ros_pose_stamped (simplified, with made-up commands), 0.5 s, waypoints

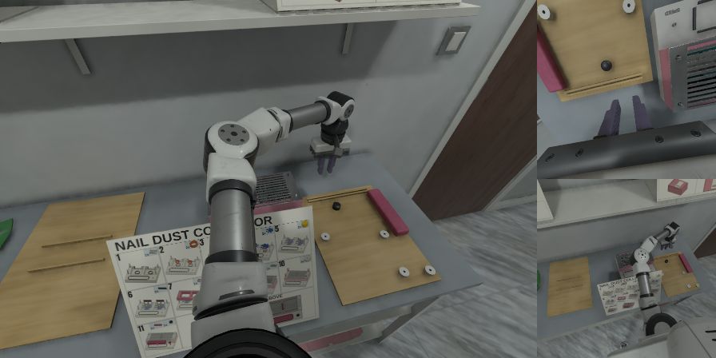R 788 -326 145, -1 0 -100, 0 100 0, 22. Base. Camera 250 -19 673, 70 -15 -70, -21 -98 0
pose: {position: {x: 0.7884, y: -0.3263, z: 0.1450}, orientation: {x: -0.001, y: -1.000, z: -0.001, w: 0.005}}
gripper: {position: 0.0224}
base: {forward: 0.0000, left: 0.0000, turn_left: 0.000}

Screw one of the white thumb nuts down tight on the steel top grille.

pose: {position: {x: 0.7886, y: -0.3259, z: 0.1450}, orientation: {x: -0.001, y: -1.000, z: 0.000, w: 0.005}}
base: {forward: 0.0000, left: -0.0475, turn_left: -0.001}
